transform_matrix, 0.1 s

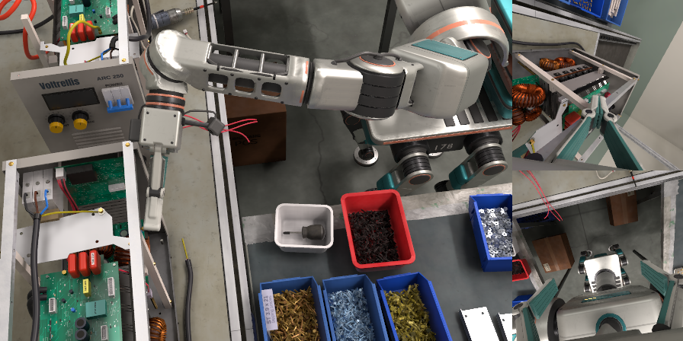R 448 -9 440, -7 0 -100, 0 -100 0, 144. L 790 637 357, 23 81 -54, -3 56 83, 0. Camera 649 1130 1223, -4 -55 -84, -99 12 -4
right matrix: 0.997 -0.001 -0.071 0.448 -0.001 -1.000 -0.002 -0.009 -0.071 0.002 -0.997 0.440; gripper: 0.144
left matrix: -0.973 -0.035 0.229 0.790 0.171 0.558 0.812 0.637 -0.156 0.829 -0.537 0.357; gripper: 0.000

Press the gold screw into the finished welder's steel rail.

right matrix: 0.997 -0.001 -0.072 0.448 -0.001 -1.000 -0.002 -0.009 -0.072 0.002 -0.997 0.440
left matrix: -0.973 -0.035 0.229 0.793 0.171 0.557 0.812 0.637 -0.156 0.830 -0.536 0.357
